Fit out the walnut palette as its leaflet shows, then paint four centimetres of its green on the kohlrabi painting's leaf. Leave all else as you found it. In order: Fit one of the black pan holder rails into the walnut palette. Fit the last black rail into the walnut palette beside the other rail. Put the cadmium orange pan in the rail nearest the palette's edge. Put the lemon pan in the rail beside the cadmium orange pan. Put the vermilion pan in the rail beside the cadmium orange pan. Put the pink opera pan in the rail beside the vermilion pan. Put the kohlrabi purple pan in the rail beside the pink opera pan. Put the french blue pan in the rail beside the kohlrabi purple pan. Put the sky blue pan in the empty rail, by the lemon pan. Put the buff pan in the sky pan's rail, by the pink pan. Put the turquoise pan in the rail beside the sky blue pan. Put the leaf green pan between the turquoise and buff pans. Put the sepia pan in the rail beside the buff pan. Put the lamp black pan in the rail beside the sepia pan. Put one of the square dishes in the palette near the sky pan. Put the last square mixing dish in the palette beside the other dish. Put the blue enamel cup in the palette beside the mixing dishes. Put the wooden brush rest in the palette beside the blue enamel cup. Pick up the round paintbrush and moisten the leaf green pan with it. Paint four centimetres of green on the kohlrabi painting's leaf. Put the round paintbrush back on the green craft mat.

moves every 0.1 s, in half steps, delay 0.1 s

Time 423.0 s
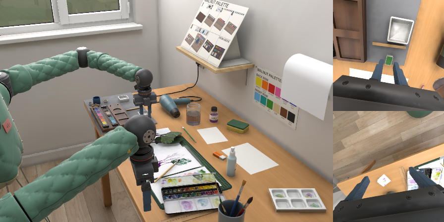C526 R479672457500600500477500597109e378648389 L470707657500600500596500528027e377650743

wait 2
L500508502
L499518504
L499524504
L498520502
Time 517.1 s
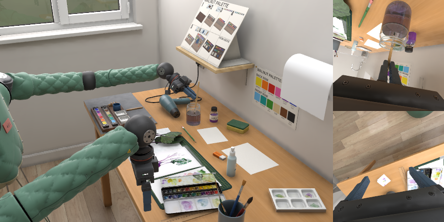C526 R479672457500600500477500597109e377648389 L534679657569548446562500579006e382682734

L503426496
L503418496e526462488
L503422492e526462486
L495446463510508501500e534466477
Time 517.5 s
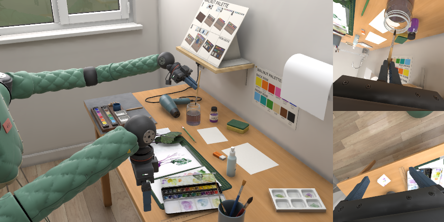C526 R479672457500600500477500597109e377648388 L536664656569548446562500579006e386675734

L486480431520516503500e541474468
L482492413526520504500e548470461
L480498412530522504500
L477500408532524505500
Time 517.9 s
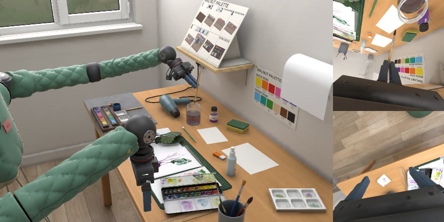C526 R479672457500600500477500597109e377647388 L533659641562558446571490570006e392668729

L475502407530524504500
L475506409529522506500e550466447
L475508409529522506500e551462443
L473510409530524504500
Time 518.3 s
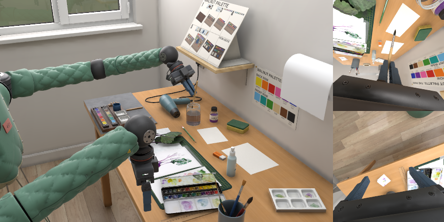C526 R479672457500600500477500597109e377648389 L528661621550572452582478553006e402660720

L471510411530524504500
L469512411532522505500
L470512413531522507500
L468514412529524506500e545464426
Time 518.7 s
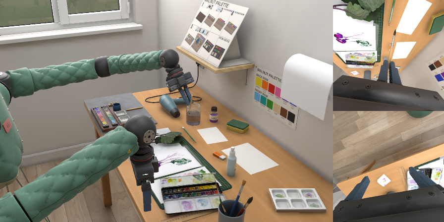C526 R479672457500600500477500597109e377647389 L523665600539584462591471531006e411652708

L466514414530524504500
L465514420530522504500
L465516418530522504500
L465516422530522504500
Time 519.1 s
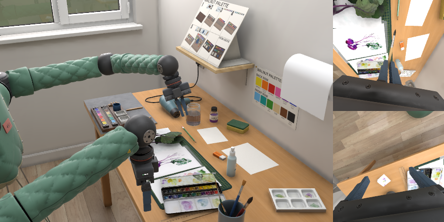C526 R479672457500600500477500597109e377647389 L516669581530592476595471508006e420644693

L465516424530524504500
L464522426530524504500e531476412
L467530437530522504500e527478415
L466538442530522504500
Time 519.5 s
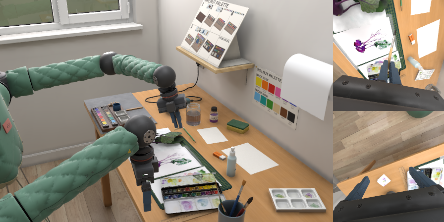C526 R479672457500600500477500597109e378647389 L509674565524597493596475485006e426638677

L468550453530522504500
L471562463530522504500
L472570472529522506500
L473578480529524506500e516518434
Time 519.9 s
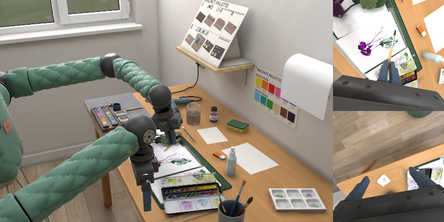C526 R479672457500600500477500597109e378647389 L502687555521597512592484464006e430636662

L476582486530524504500e513518439
L477576491528520504500
L479566493524518503500
L488542496514510502500
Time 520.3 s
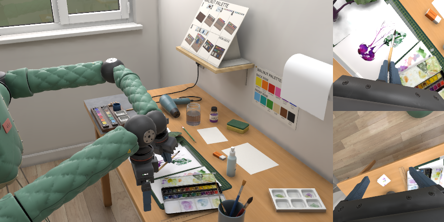C526 R479672457500600500477500597109e378647389 L497705552521593529585498447006e432639651

L496516499
L498502502
hold
hold
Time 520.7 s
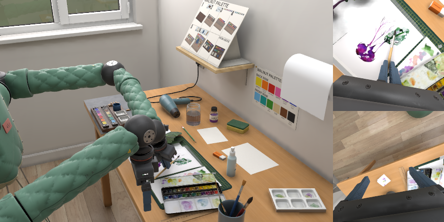C526 R479672457500600500477500597109e378647389 L497709551521592532583501444006e433641648

hold
L498498502
hold
hold
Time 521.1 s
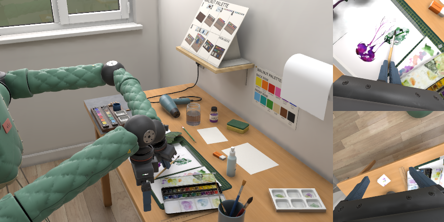C526 R479672457500600500477500597109e378647389 L497710551521592532583501444006e433641648

hold
Re510512503 L498508500
L498518500
L498518502498502500500
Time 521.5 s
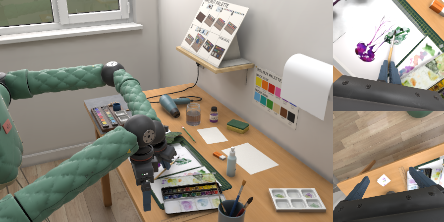C526 R479672457500600500477500597109e378648389 L497711551521592532583501444006e433642648

L498508502
hold
L498500502
hold
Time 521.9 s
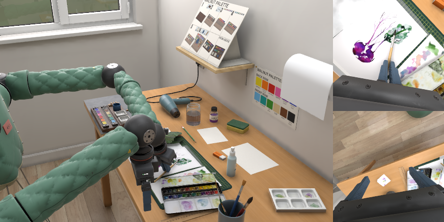C526 R479672457500600500477500597109e378649389 L497714551521593531583500444006e433644649

hold
L498496502500500500512
hold
hold
